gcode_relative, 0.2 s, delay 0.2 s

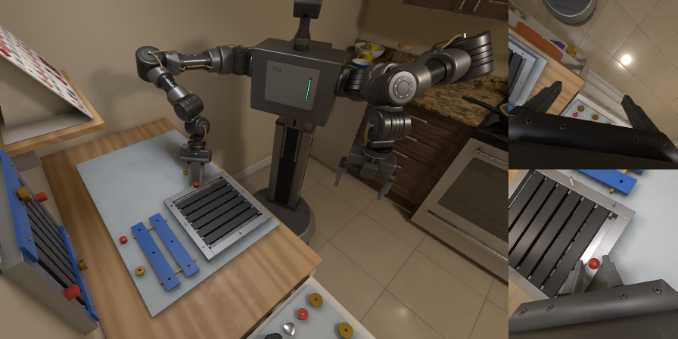R 534 -221 921, 47 17 -87, 35 -94 0, 34. L 518 345 1119, 0 0 -100, 0 100 0, 110. Base. Camera 1106 262 1621, -69 -28 -66, -41 91 4

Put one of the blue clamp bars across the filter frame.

T1 G91 G1 X0.2 Y0.5 Z3.1
